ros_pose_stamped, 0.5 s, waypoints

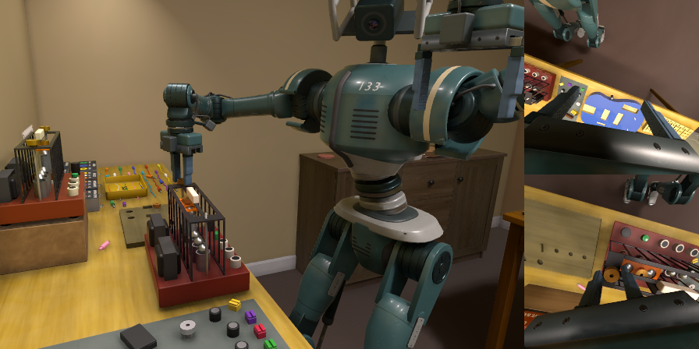R 421 -266 183, 0 0 -100, -30 95 0, 33. L 252 332 408, 0 0 -100, 0 100 0, 110. Base. Camera 767 612 437, -54 -80 -25, -83 56 2
right_pose: {position: {x: 0.4212, y: -0.2661, z: 0.1832}, orientation: {x: 0.151, y: -0.989, z: 0.001, w: 0.001}}
right_gripper: {position: 0.0327}
left_pose: {position: {x: 0.2522, y: 0.3319, z: 0.4084}, orientation: {x: -0.001, y: 1.000, z: 0.000, w: 0.001}}
left_gripper: {position: 0.1100}
base: {forward: 0.0000, left: 0.0000, turn_left: 0.000}

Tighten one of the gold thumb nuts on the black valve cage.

right_pose: {position: {x: 0.4213, y: -0.2661, z: 0.1834}, orientation: {x: 0.174, y: -0.985, z: 0.001, w: 0.002}}
right_gripper: {position: 0.0017}
